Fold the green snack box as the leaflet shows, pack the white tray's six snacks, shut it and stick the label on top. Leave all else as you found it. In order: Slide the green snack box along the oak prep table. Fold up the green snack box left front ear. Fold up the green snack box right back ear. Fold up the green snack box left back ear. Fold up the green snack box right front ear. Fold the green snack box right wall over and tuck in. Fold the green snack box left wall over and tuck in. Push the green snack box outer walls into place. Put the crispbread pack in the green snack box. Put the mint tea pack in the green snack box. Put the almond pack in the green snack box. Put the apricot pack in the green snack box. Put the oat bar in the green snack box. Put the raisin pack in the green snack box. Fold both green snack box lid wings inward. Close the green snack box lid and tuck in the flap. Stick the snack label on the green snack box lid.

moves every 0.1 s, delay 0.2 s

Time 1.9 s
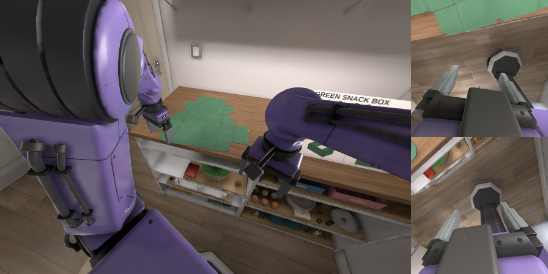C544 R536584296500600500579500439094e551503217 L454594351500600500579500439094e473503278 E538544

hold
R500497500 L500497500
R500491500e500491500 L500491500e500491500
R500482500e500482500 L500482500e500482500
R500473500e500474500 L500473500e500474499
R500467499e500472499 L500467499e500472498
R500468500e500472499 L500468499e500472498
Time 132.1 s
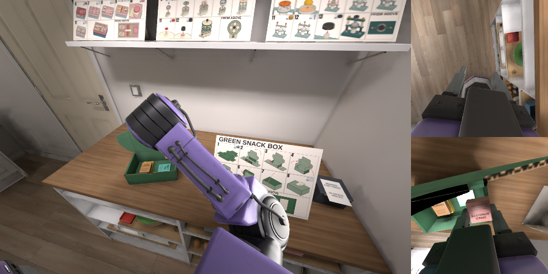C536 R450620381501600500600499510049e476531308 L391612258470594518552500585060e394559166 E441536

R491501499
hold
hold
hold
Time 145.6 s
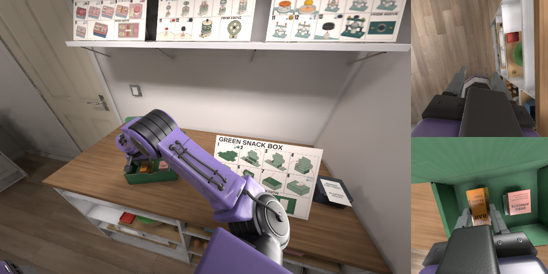C536 R417637378497596529599500511045e471541312 L391612258471594518552500585060e394559165 E441536

R564484515500505500500
R570492517499505500500
R572496517499506499500
R572497517499506499527
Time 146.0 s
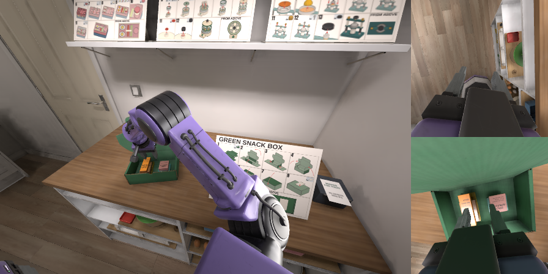C536 R432625382497595530600501507045e482527313 L391612258471594518552500585060e394559166 E441536

R572497516500506499500
R572496516500505499500
R573496516500505500500
R572496517500506500500
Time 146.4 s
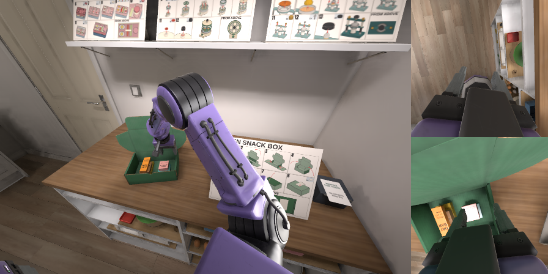C536 R452624387499596529600500502073e491522314 L391612258471594518552500585060e394559165 E441536

R571498520500506500500
R569501523500506499500
R565505530500506499500
R561510537500506499500
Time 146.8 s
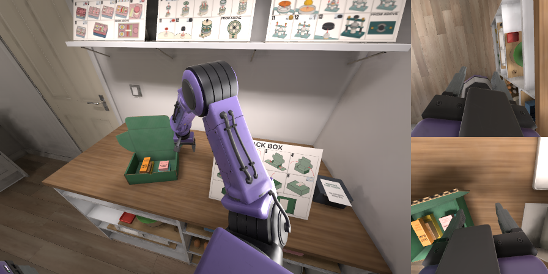C536 R478623393501596529600501495072e505517319 L391612258471594518552500585060e394559165 E441536

R556514545500506499500
R553517549500506500500
R554516547500506500500
R558514542501506500500
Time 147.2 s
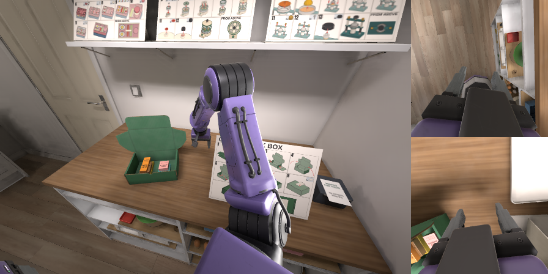C536 R496625404503596529599500489072e512519325 L391612258471594518552500585060e394559166 E441536

R564510532501506499500e534519522
R568506523501506499500
R571503514501506500500
R572501509501505500500
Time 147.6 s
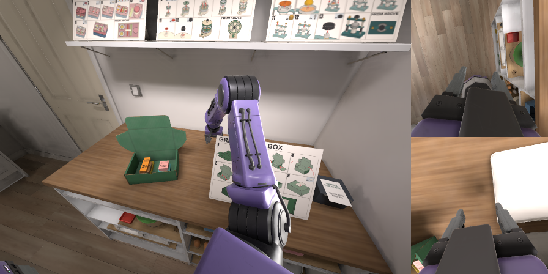C536 R514630418505596528599500483072e521527335 L391612258471594518552500585060e394559165 E441536

R573501506500505500500e529507503
R573500505500505500500e521508504
R573500505500506499500e514510506
R573499506500506499500e512512507
